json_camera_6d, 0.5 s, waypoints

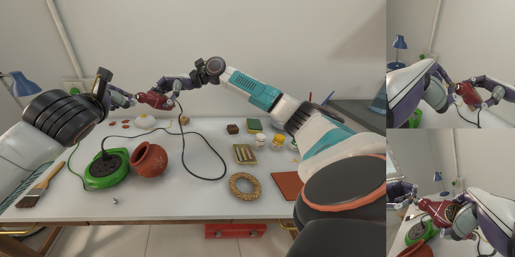R -121 -103 536, -60 79 -6, -74 -54 40, 67, tips 15 11 123, 21 95 122, 4 92 123, -13 94 121, -29 100 99. L -181 -90 452, 50 -3 86, 73 54 -41, 0, tips 18 -37 104, 19 -57 104, 7 -33 70, -8 -29 64, -17 -31 57. Camera 1201, 0 -82 -58
{"right": {"position": [-0.121, -0.103, 0.536], "rotation": [-0.288, -0.288, -0.913, -0.743, -0.535, 0.403], "gripper": 0.067, "thumb": [0.015, 0.011, 0.123], "index": [0.021, 0.095, 0.122], "middle": [0.004, 0.092, 0.123], "ring": [-0.013, 0.094, 0.121], "little": [-0.029, 0.100, 0.099]}, "left": {"position": [-0.181, -0.090, 0.452], "rotation": [0.456, -0.841, -0.292, 0.735, 0.540, -0.409], "gripper": 0.000, "thumb": [0.018, -0.037, 0.104], "index": [0.019, -0.057, 0.104], "middle": [0.007, -0.033, 0.070], "ring": [-0.008, -0.029, 0.064], "little": [-0.017, -0.031, 0.057]}}

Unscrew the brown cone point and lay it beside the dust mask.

{"right": {"position": [-0.122, -0.103, 0.535], "rotation": [-0.287, -0.287, -0.914, -0.743, -0.536, 0.401], "gripper": 0.052, "thumb": [0.018, 0.059, 0.104], "index": [0.020, 0.077, 0.124], "middle": [0.005, 0.070, 0.121], "ring": [-0.013, 0.087, 0.121], "little": [-0.029, 0.100, 0.099]}, "left": {"position": [-0.178, -0.089, 0.450], "rotation": [-0.193, -0.978, 0.082, 0.845, -0.208, -0.493], "gripper": 0.000, "thumb": [0.018, -0.043, 0.100], "index": [0.021, -0.049, 0.098], "middle": [0.007, -0.033, 0.070], "ring": [-0.009, -0.029, 0.063], "little": [-0.016, -0.031, 0.058]}}
